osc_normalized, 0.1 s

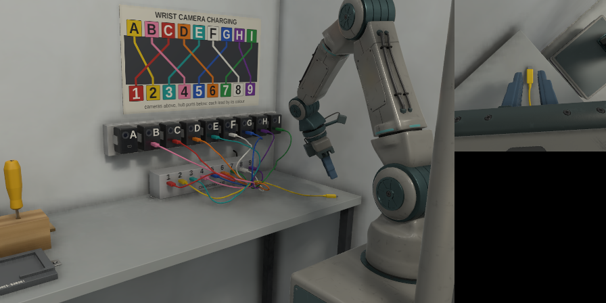R 421 -208 78, -25 -35 -90, -81 58 0, 22. Camera -347 766 401, 78 -59 -21, -60 -80 2

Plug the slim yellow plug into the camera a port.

[0.008, -0.001, -0.046, -0.001, 0.001, -0.029, 0.61]
